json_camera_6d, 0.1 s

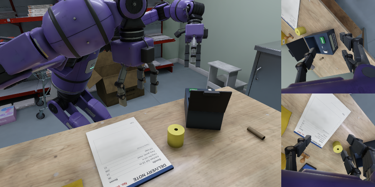R -15 2 533, 4 87 49, 64 -40 66, 99. L 245 -149 817, -5 100 -2, 24 4 97, 78. Camera 1346, -5 -88 -48
{"right": {"position": [-0.015, 0.002, 0.533], "rotation": [-0.771, -0.283, 0.571, 0.636, -0.401, 0.659], "gripper": 0.099}, "left": {"position": [0.245, -0.149, 0.817], "rotation": [-0.969, -0.044, 0.245, 0.243, 0.036, 0.969], "gripper": 0.078}}

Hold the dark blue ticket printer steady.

{"right": {"position": [0.032, 0.025, 0.542], "rotation": [-0.748, -0.290, 0.598, 0.662, -0.393, 0.638], "gripper": 0.099}, "left": {"position": [0.262, -0.124, 0.819], "rotation": [-0.976, -0.041, 0.215, 0.208, 0.129, 0.970], "gripper": 0.070}}
